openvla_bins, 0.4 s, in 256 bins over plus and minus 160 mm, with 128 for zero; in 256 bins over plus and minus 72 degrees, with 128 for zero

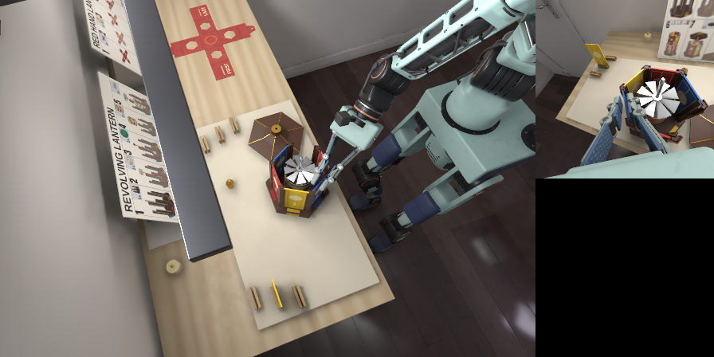R 134 3 791, -44 79 43, -76 -59 29, 13. Base. Camera 893, -3 -42 -91

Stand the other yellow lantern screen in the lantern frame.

127 123 116 128 128 128 24 128 128 128
